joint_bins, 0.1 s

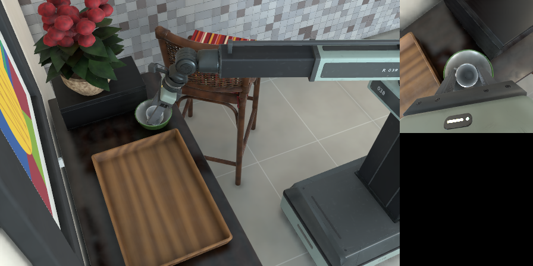R joints 22 258 2 -62 0, 885 -333 963, 45 -15 -88, -38 -92 -4, 58. Torso joints 688. Camera 1108 603 2020, -25 -58 -78, -92 39 0

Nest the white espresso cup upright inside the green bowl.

128 128 128 128 128 170 128
